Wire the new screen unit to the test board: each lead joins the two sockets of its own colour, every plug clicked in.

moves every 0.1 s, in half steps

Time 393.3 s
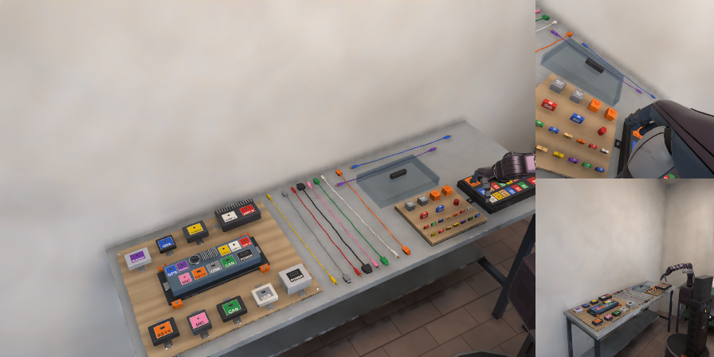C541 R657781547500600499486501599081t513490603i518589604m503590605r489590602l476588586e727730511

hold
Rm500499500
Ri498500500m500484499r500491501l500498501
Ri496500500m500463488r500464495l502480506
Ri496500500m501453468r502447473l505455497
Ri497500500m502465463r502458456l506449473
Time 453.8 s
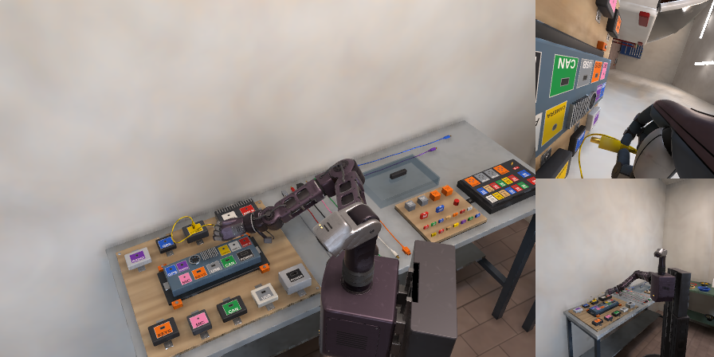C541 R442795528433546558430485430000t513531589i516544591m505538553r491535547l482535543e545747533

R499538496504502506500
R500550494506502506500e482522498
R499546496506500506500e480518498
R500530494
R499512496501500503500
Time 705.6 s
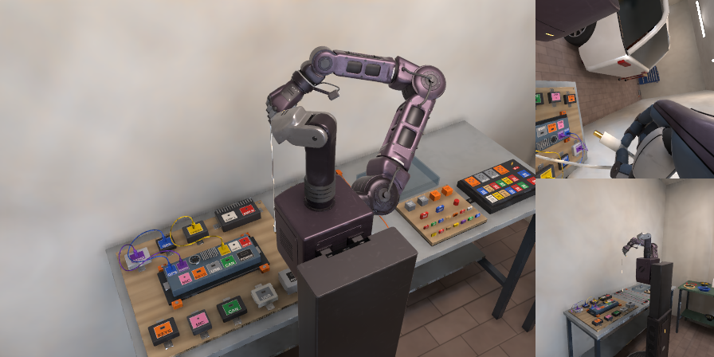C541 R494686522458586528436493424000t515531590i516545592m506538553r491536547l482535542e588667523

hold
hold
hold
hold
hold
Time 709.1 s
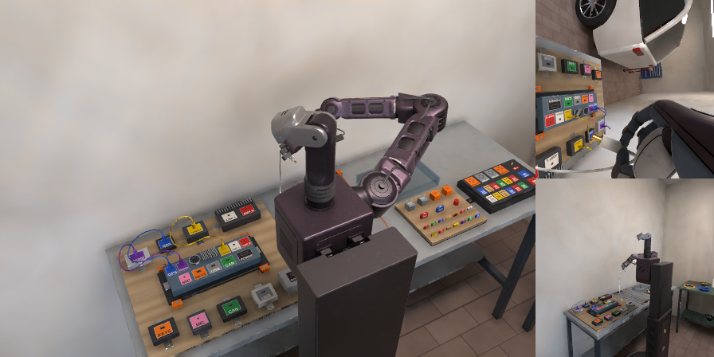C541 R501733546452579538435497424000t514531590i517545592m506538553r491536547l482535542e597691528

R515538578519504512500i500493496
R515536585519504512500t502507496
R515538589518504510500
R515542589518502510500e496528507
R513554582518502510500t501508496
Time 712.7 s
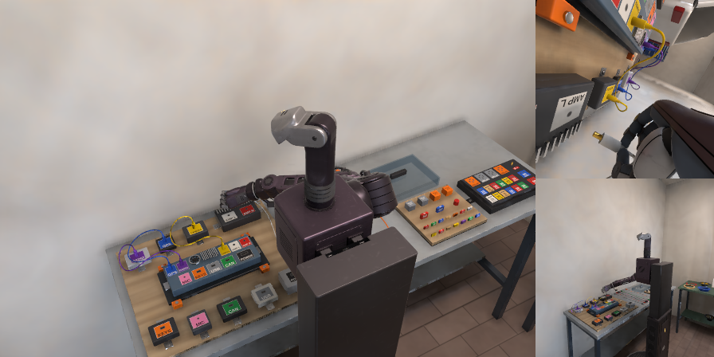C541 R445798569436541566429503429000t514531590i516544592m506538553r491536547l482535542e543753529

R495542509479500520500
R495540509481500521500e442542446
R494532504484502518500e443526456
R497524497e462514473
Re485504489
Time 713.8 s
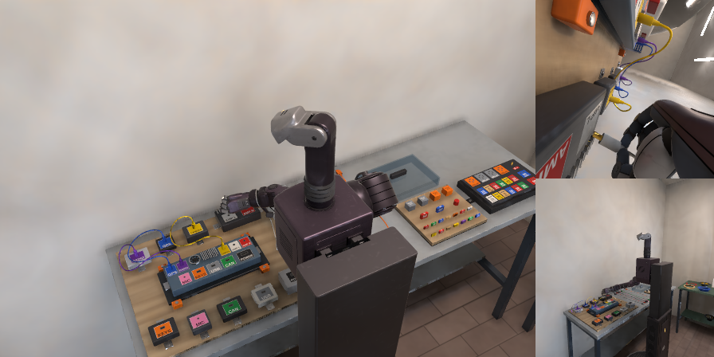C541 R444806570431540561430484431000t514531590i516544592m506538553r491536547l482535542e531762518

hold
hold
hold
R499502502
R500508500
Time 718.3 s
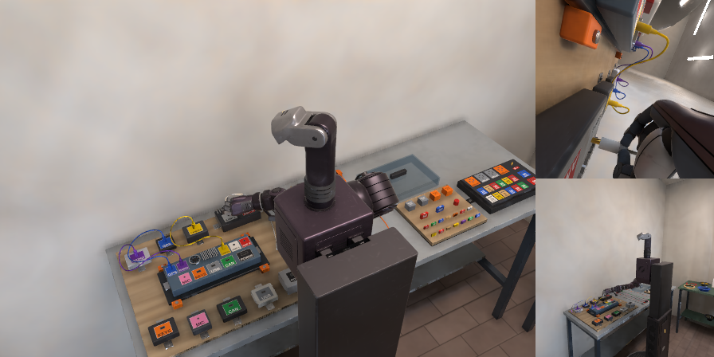C541 R446807568430538560431480431000t512531591i516545592m506538553r491536547l482535542e529765513

R503516499
hold
hold
hold
R504514499498500499500e489504490
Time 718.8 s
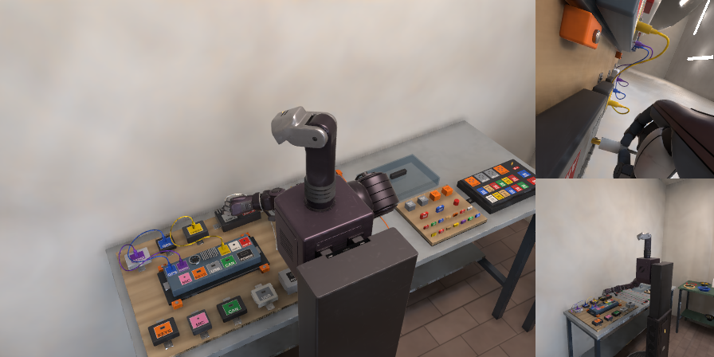C541 R446807568430538560431480431000t512532590i516545592m506538553r491536547l482535542e529765513

R506516500496500501500e480504485
Re476504484
R503518497
hold
R505518497e494502494
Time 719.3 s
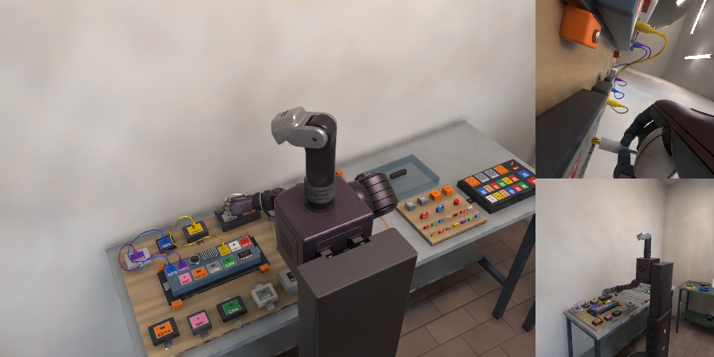C541 R446807568429538559431478431000t512532590i516545591m506538553r491536547l482535542e525766510

hold
hold
hold
R503510499
R503502499
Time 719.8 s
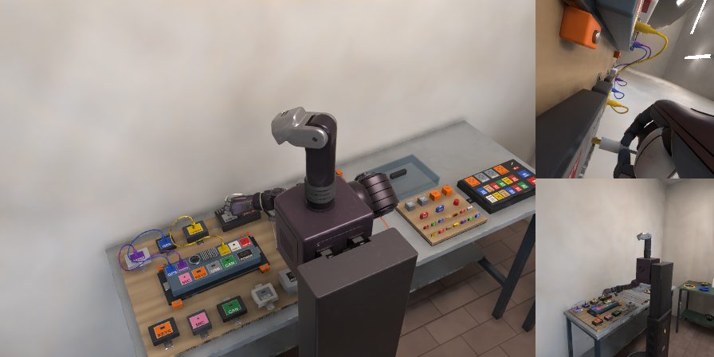C541 R446807568429538559431478431000t512532590i516545591m506538553r491536547l482535542e524766510

R500492500e516510497
R501486498e518508497
R499486497499500502500e511504499
hold
hold
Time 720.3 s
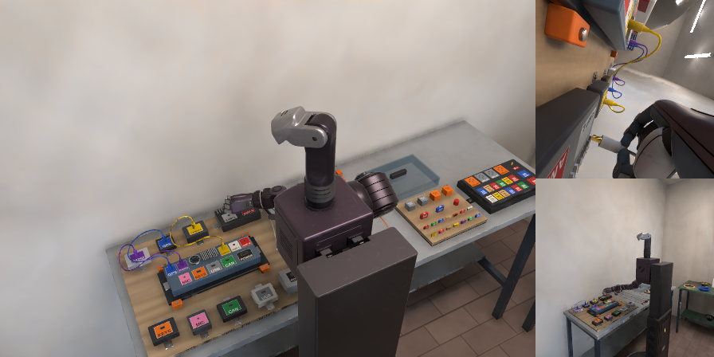C541 R446805568429539559431478431000t513532591i516545591m506538553r491536547l482535542e527768509

hold
hold
R496502501503500497500
R489502503506500494500
R484504503507500492500
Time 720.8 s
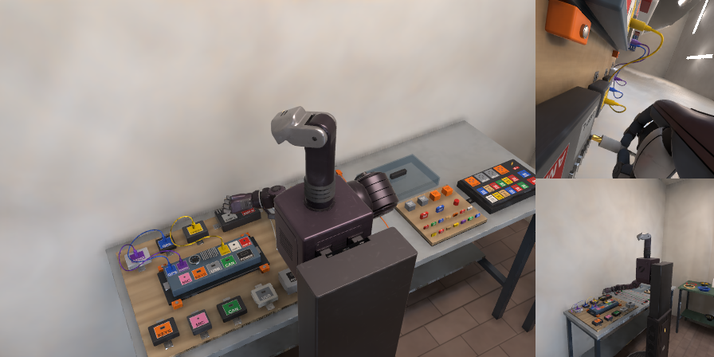C541 R445805568430539559430480431000t513532591i516545591m506538553r491536547l482535542e526767509

R486504504506500494500e496488513
hold
R497502501501500498500
hold
hold
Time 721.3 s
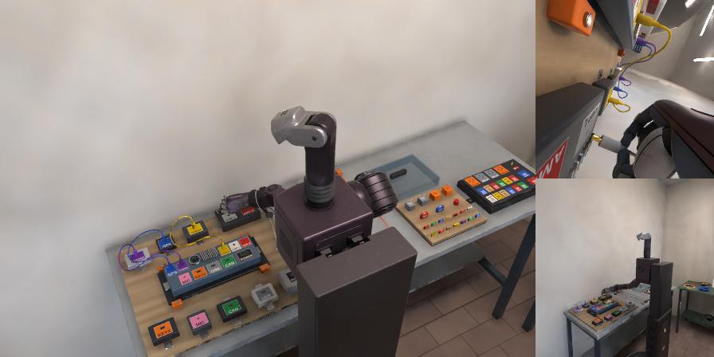C541 R443806569431540560430484430000t513532591i516545591m506538553r491536547l482535542e526765511

hold
hold
R501506498
R501510498
R503512499
R503510499e506498506
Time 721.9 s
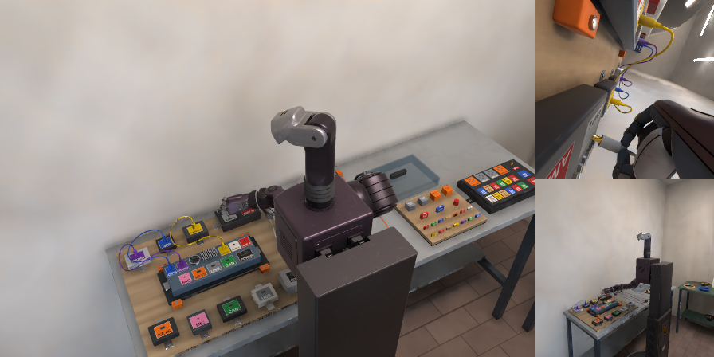C541 R443807569431540560430484430000t513532591i516545591m506538553r491536547l482535542e525765511

R508506496e514504502
R510504495
R511506493
R508508494
R508508496
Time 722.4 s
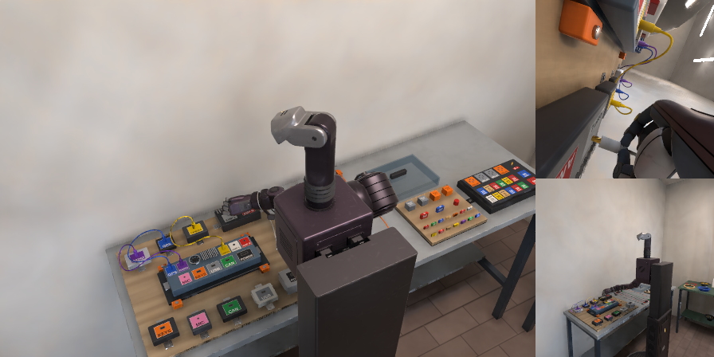C541 R445807568431540560430484430000t512532591i516545592m506538553r491536547l482535542e528766511

hold
hold
hold
hold
R503510497500500500500
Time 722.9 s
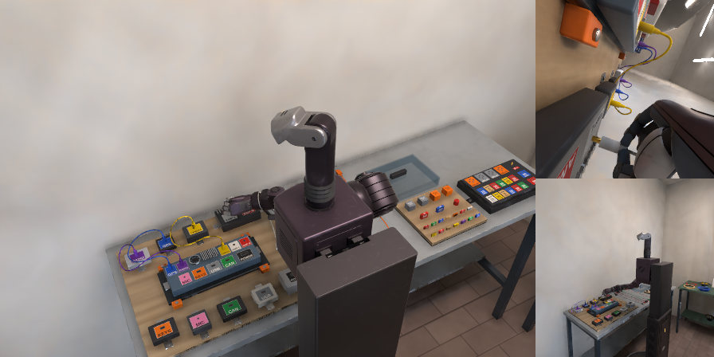C541 R445807568431540560430484430000t513532591i516545592m506538553r491536547l482535542e528766511

R506512496499500502500
R506514496
hold
R503516499
hold
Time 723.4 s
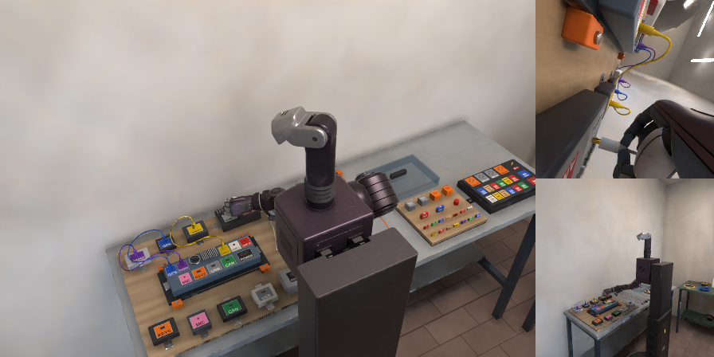C541 R446807568430538560430483430000t512532591i516545592m506538553r491536547l482535542e528767511

hold
hold
R504516499498500499500
R504516499495500503500
R504518499
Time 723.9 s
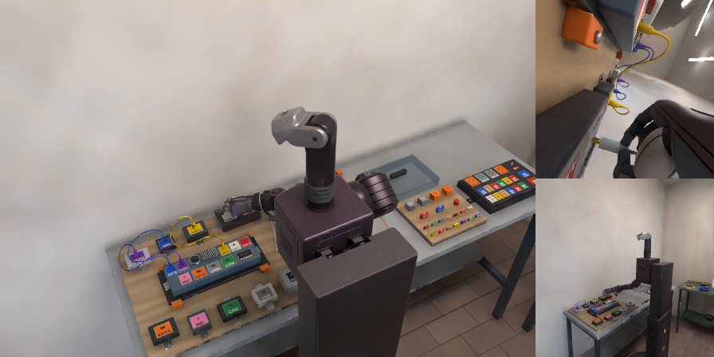C541 R446807568429538560431481431000t512532591i516545592m506538553r491536547l482535542e528766511

hold
hold
R503510499
R503502499
R501492498
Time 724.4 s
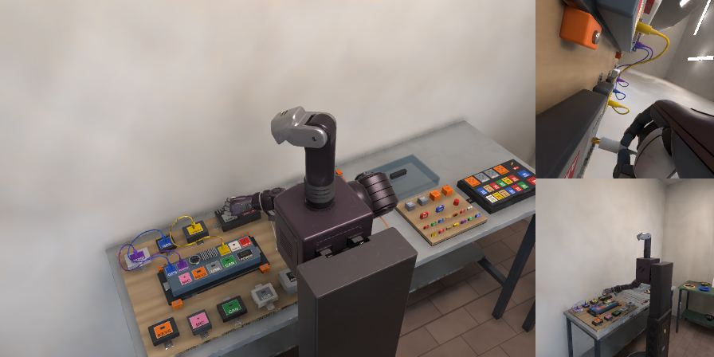C541 R446807568430539560431480431000t513532591i516545592m506538553r491536547l482535542e528767511

R501486498
R499484497500500500500
hold
hold
hold
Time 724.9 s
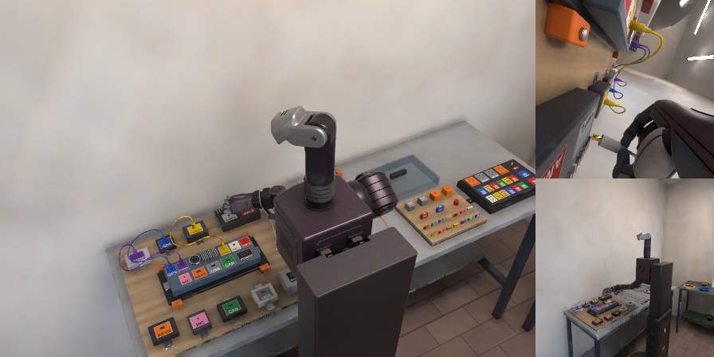C541 R446805568430539560430480431000t513532591i516544591m506538553r491536547l482535542e530768510

hold
R492504504503500497500
R485506508504500493500
R485504508504500493500
hold
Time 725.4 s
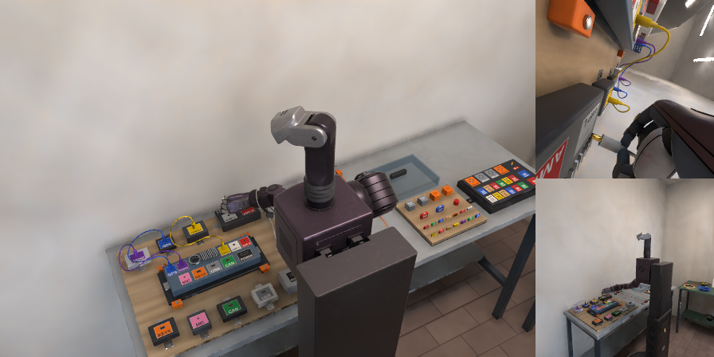C541 R444806569431540561430484430000t513532591i516544591m506538553r491536547l482535542e527766512

hold
hold
R501504498
R501508498
R501512498
R503512499
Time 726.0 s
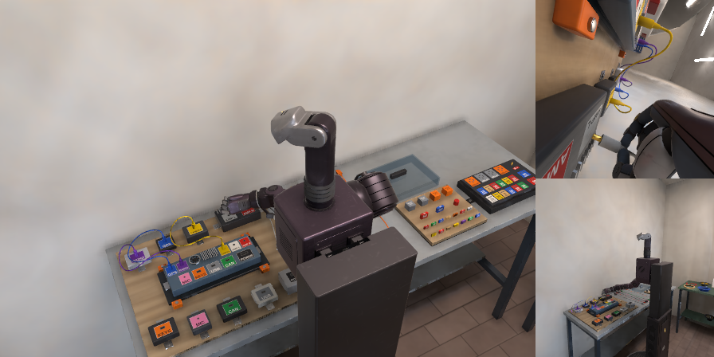C541 R444807569431540561430485430000t513532591i516544591m506538553r491536547l482535542e527765512

R506508496
R508502494
R511504493
R511506493
R508506494
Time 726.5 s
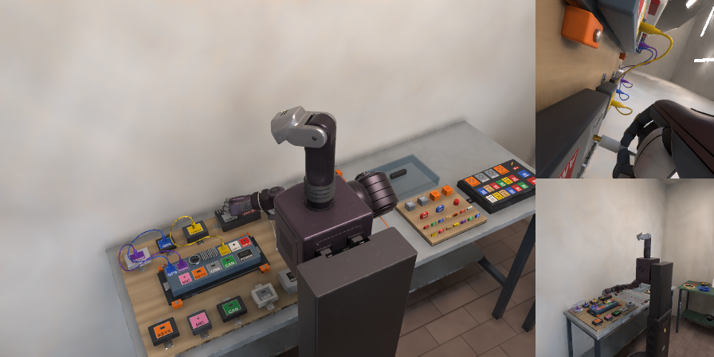C541 R446807568431540561430484430000t513531591i516545592m506538553r491536547l482535542e529767510

hold
hold
hold
R501506498
hold
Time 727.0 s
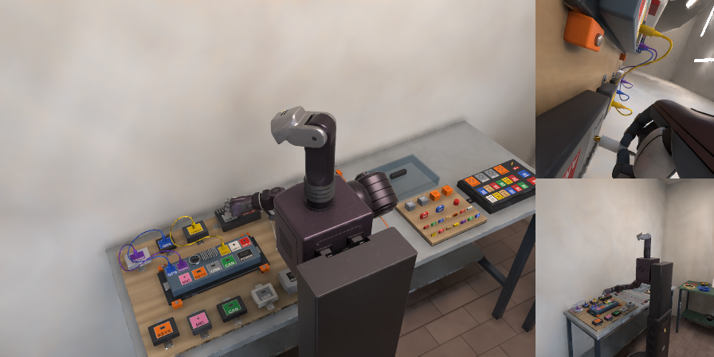C541 R446808568431540561430485430000t513531591i516545592m506538553r491536547l482535542e529767510

hold
hold
hold
hold
hold
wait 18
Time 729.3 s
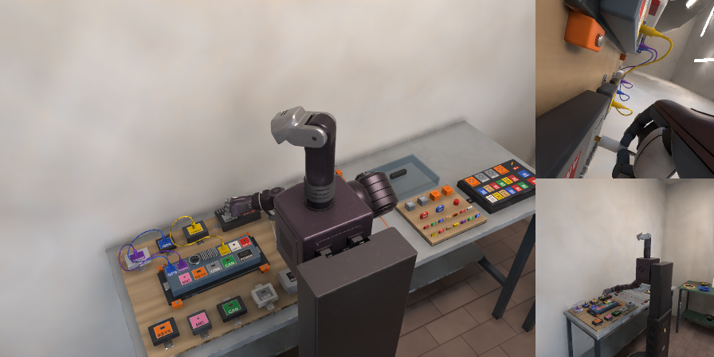C541 R446808568431540561430484430000t513531591i516545592m506538553r491536547l482535542e529767510

R499508497502500492500
R494512498506500487500
R494518498506500487500
R496522499505500491500
hold
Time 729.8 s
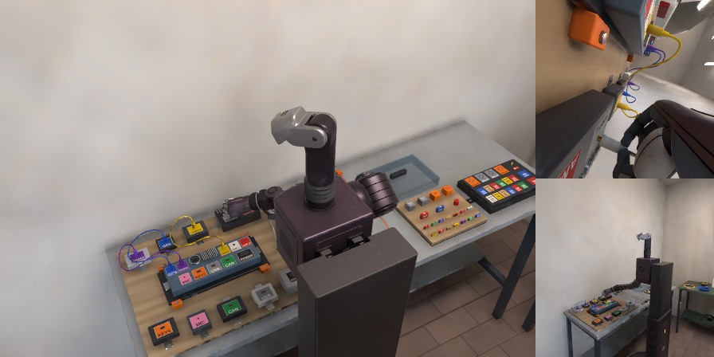C541 R445809568434542562429492430000t513532591i516545592m506538553r491536547l482535542e528767511

hold
hold
hold
R504524499
R504528499
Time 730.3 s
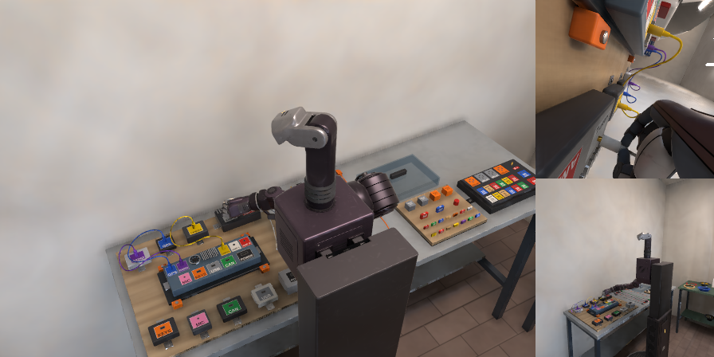C541 R445809568434541562429492430000t513532591i516545592m506538553r491536547l482535542e528766511

R503530499
hold
hold
hold
R504534499
R504536499
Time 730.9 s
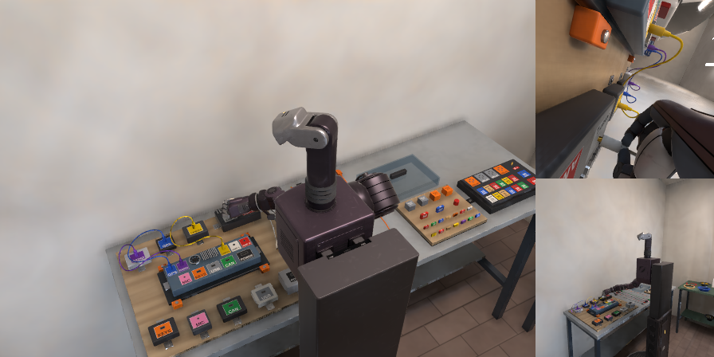C541 R444809568434541562429492430000t512532590i516545591m506538553r491536547l482535542e527766511

R504538499
hold
hold
hold
hold
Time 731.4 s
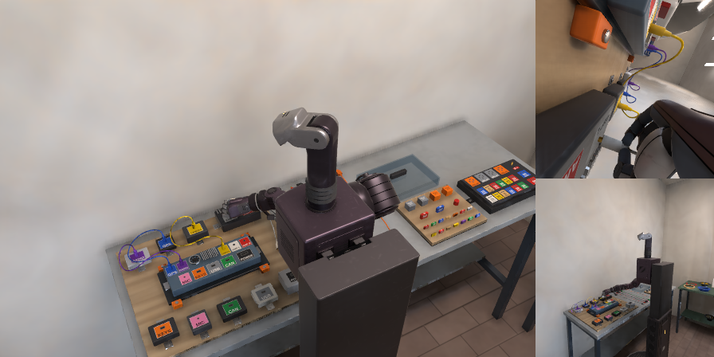C541 R444809568433541562429492430000t512532590i516546590m506538553r491536547l482535542e526765511

hold
hold
hold
hold
hold
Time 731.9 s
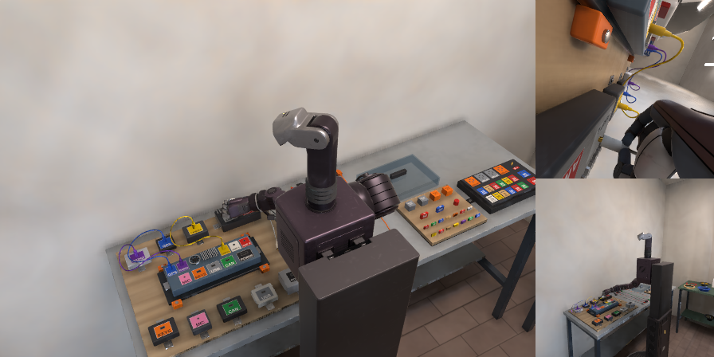C541 R444809568433541562429492430000t512532590i516546590m506538553r491536547l482535542e526765511

hold
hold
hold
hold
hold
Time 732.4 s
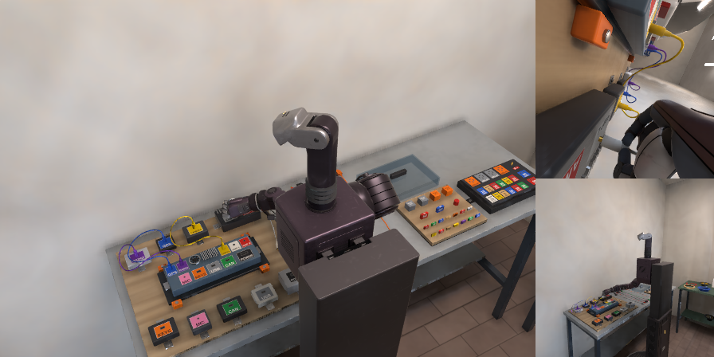C541 R444809568433541562429492430000t512532590i516546590m506538553r491536547l482535542e526765512

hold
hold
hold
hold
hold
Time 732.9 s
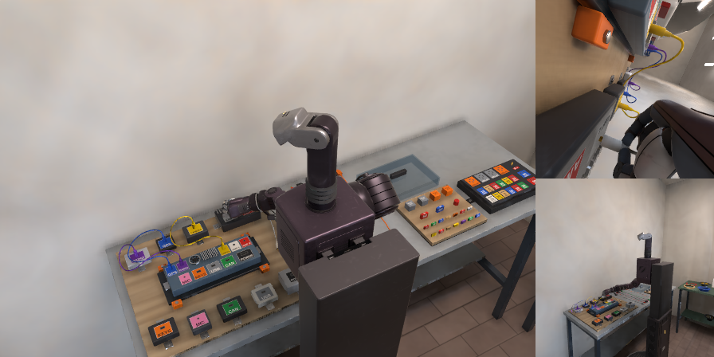C541 R444809568433541562429492430000t513532590i516546590m506538553r491536547l482535542e526765512

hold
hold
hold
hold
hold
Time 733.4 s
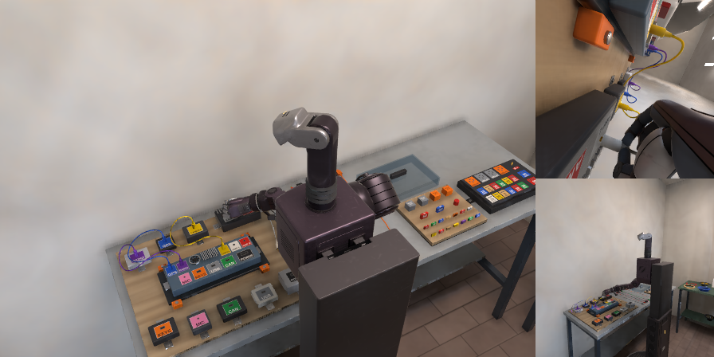C541 R445809568433541562429492430000t513532590i516546590m506538553r491536547l482535542e526765511

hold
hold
R502534501
R503536499e483498493
hold
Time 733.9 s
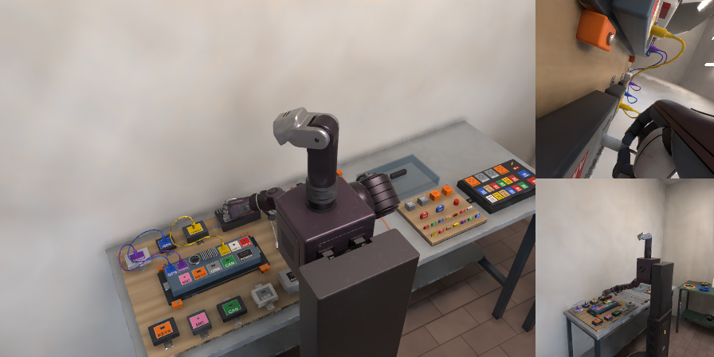C541 R445810568433541562429492430000t513532589i516546590m506538553r491536547l482535542e525765511

hold
hold
R500518500i502488495
R500504500t502508496i501492497m500500502r500500501l500500501e520512496
R500500500t502500499i500501500m500499506r500499503l501499504e520510498
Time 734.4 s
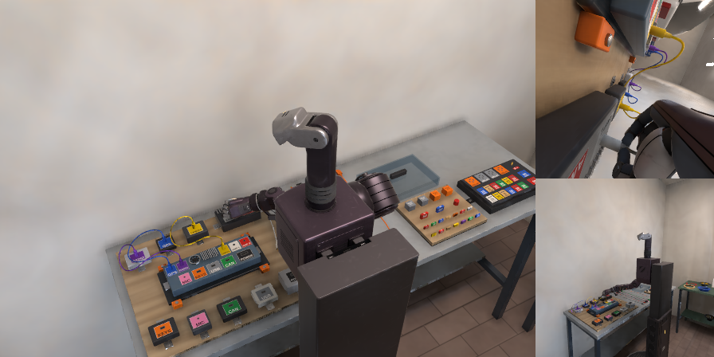C541 R445810568434542562429492430000t513532590i516546591m506538553r491536547l482535543e527767510

R498500499t501495501i499506501r500498507l501498505
Rt501495501i499507501r500499505l500499506
Rt501495501i499506501m500500502
Ri500502500m500500502r500500502l500500501
Rt500499500m499500503l501500501
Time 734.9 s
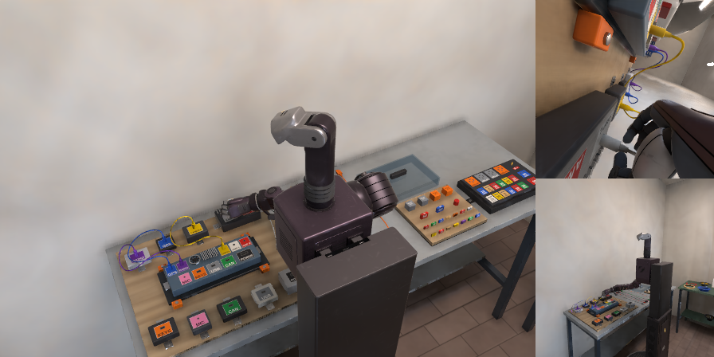C541 R445810568434543562429493430006t515526591i515553592m506536560r492534554l482533549e528767510

Rr500500502
R507496492t500501500m500500502
R521488481r500500501
R529476474
R528460473e562524484
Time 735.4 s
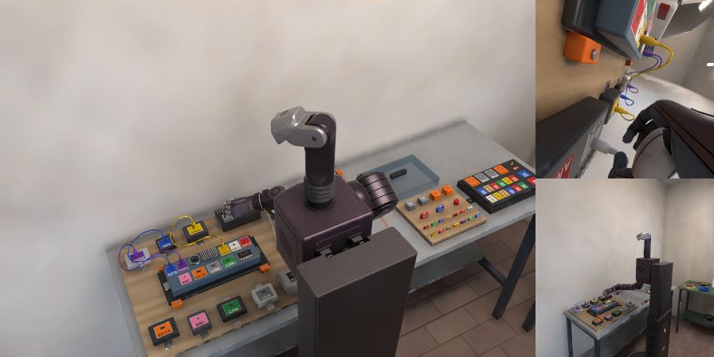C541 R449806565434543562429493430006t515527591i515553591m505536562r492534555l482533550e534771507

R517440480e562510503
R508418488e557494525
R501412496e543486531
R499420497e527484528
R499446497
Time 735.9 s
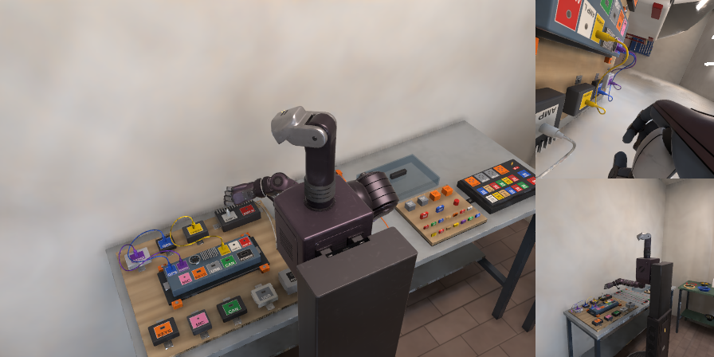C541 R451787563435543562429493430005t515527591i515553591m505536562r492534555l482533550e546770511

R498472499
R500494500
hold
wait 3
R499504497
hold
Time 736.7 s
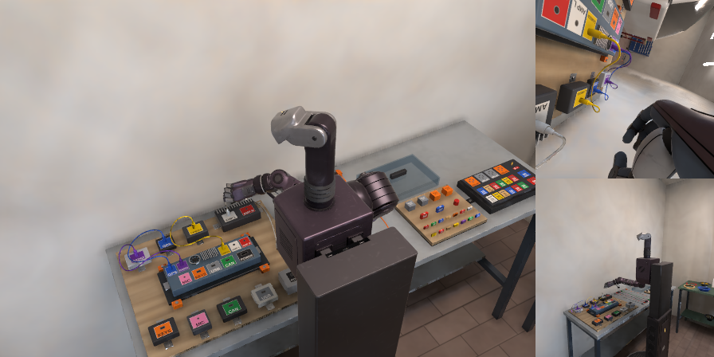C541 R451786563434543562429493430005t515527591i515553591m505536562r492534555l482533550e546770512

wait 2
R498500499
R494498492494496500500
R488492479485492500500e502486520
R484488465474488496500e507474536
R485486455463484490500e509462549
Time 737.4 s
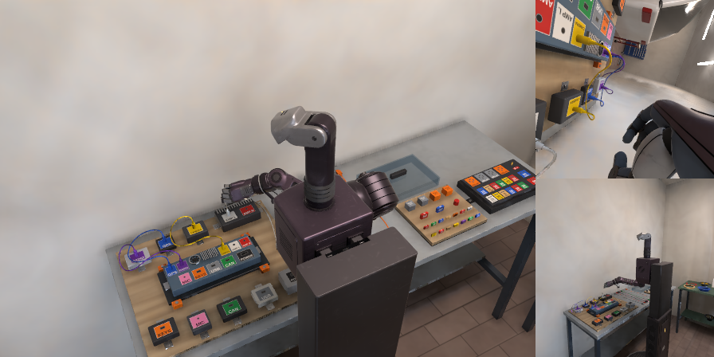C541 R448784559432549555432487428005t515527591i515553591m505536562r492534555l482533550e547767515

R492490445453480483500e511452556
R505496439443482473500e516440562
R527506437434486462500e521430566
R552512443427494451500e525420565
R575518455424504442500e531416560
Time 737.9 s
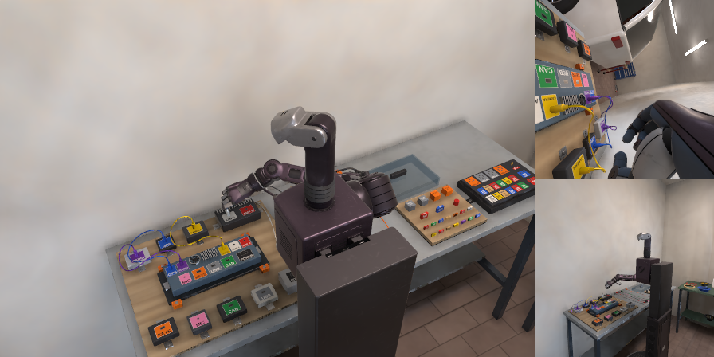C541 R452785544444582515434468432005t515527591i515553591m505536562r492534555l482533550e551752530

R592516469424514436500e533412553
R602512483428524431500e536414545
R607504495432532432500e539416536
R602498502439538436500e538426527
R592494507446538445500e536434518
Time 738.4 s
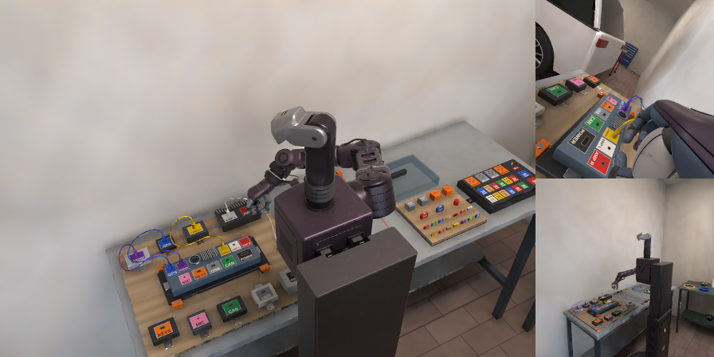C541 R478788538492594467408480466005t515527591i515553591m505536562r492534555l482533550e561732540

R575490507456534454500e530446512
R557490506467528464500e523460507
R534494505480518477500e513472504
R516498501491508489500e506488502
R503500499497502497500
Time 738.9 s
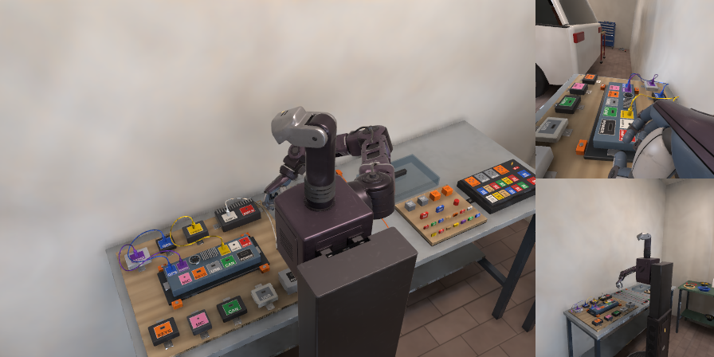C541 R491785539506583445401500489005t515527591i515553591m505536562r492534555l482533550e566723542

R499500497
hold
hold
hold
R493524508t500498500i500502500
R489550520
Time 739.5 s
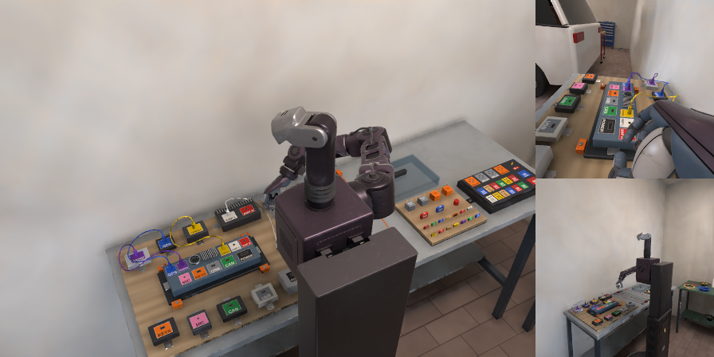C541 R491788540506583444401500489007t515526590i515554591m505536562r492534555l482533550e565724542

R486578523
R489590520
R493598510e451558482
R497598503e452556478
R498584499
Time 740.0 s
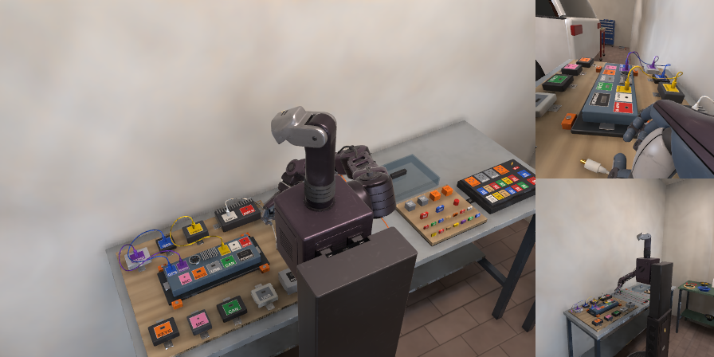C541 R489810543506583444401500489008t515525590i515555591m505536562r492534555l482533550e553738538

R501566498
R501538498
R501518498
hold
hold
hold
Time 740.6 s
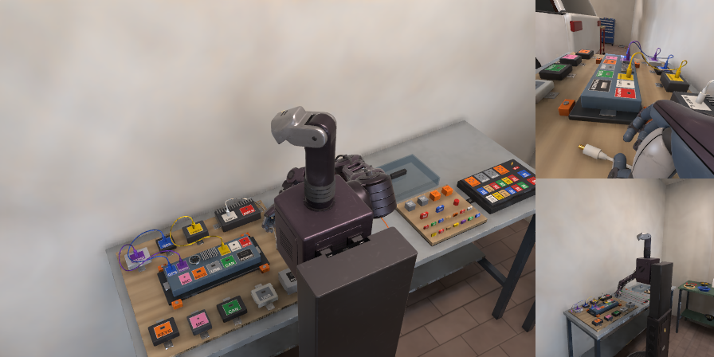C541 R489816543506583444401500489008t515525591i515555591m505536562r492534555l482533550e549744535

hold
hold
R498498499
hold
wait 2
R500516487500502500500
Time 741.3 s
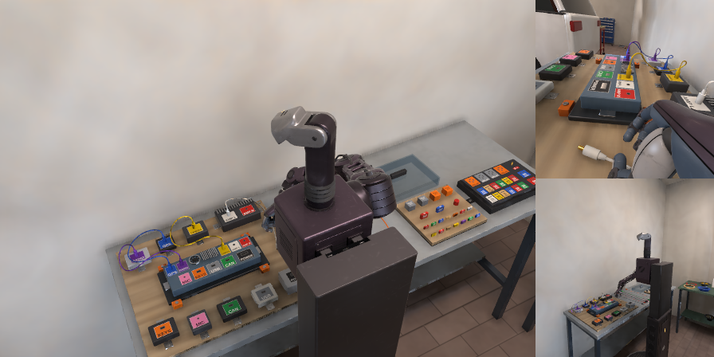C541 R489816543506583444401500489008t515525591i515555591m505536562r492534555l482533550e549744536

R502532475
R502540469
R500536473
R500528479
R500522485
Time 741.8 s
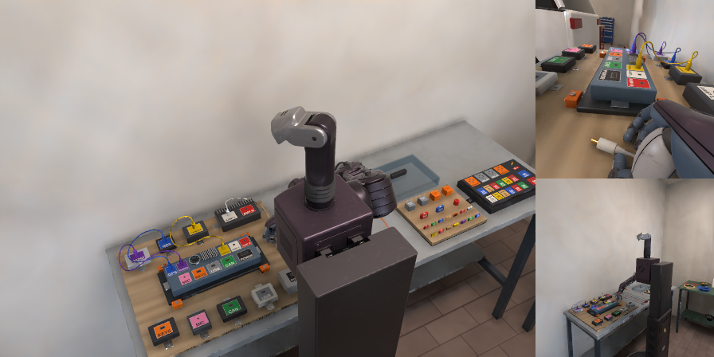C541 R489824537505583444400500490008t515525591i515555591m505536562r492534555l482533550e549749533

R501512492
hold
hold
hold
Rt500505500i500495500
hold
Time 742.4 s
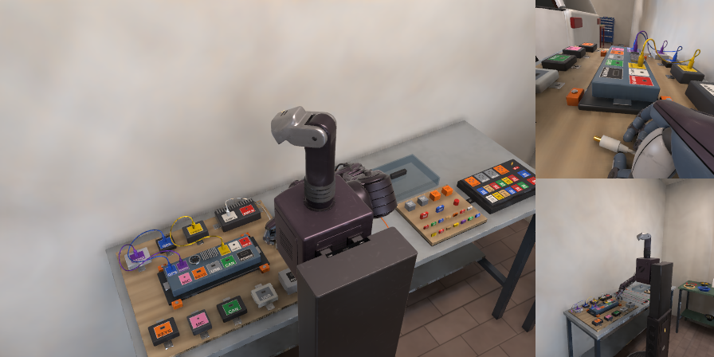C541 R489825537505583444401500490007t515526591i515554592m505536562r492534555l482533550e549750532

Ri500495500
Ri501495500
Ri501495500
Rt500502500i501495500
Rt500502498i500497498
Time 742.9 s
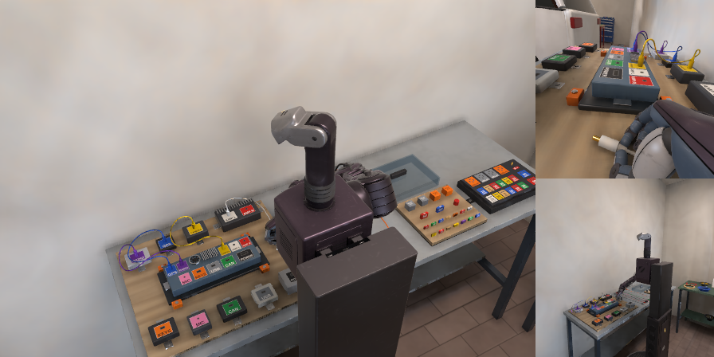C541 R490825537505583444401500490000t515529591i516546592m505536562r492534555l482533550e549750532

Rt501505497i501495497m500500498r500500498l500500498
Rm500500497
Ri501495498r500500498
Rt500505498m500500497r500500498l501500498
Rm500500497r500500498
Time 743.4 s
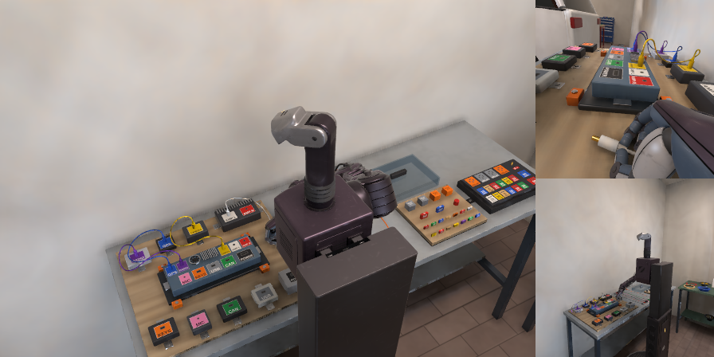C541 R490825537505583444401500490000t515530590i516545592m506536559r492534553l482533548e549750532

Rr500500498l501500498
Rm500500497r500500498l500500498
R499482497502500501500
R499456497504500501500m500500497r500500498l500500498e532462523
R496438499513498506500
